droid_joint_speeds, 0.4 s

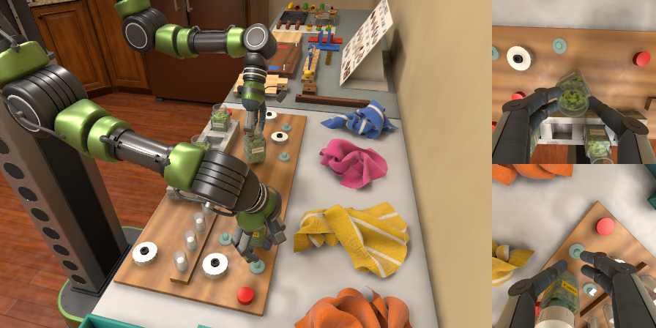R joints 10 22 62 36 -63 115, 641 -256 78, 0 0 -100, -71 -71 0, 18, tips 0 -18 145, 12 17 146, -12 17 146. L joints -7 13 83 40 -92 96, 546 97 125, 0 0 -100, -6 -100 0, 36, tips 0 27 145, 12 -26 146, -12 -26 146. Torso joints 825. Base. Camera 740 -679 650, -21 75 -63, 97 25 -3

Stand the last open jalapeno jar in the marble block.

[0.00, 0.01, -0.01, 0.00, 0.00, 0.00, 0.85, 0.000, 0.000, 0.000, 0.000, 0.000, 0.000, 0.000, 0.000, 0.000, -0.01, -0.36, 0.61, -0.14, 0.23, 0.68, 0.83, 0.000, 0.000, 0.000, 0.000, 0.000, 0.000, 0.000, 0.000, 0.000, 0.000, 0.000, 0.000, 0.000]
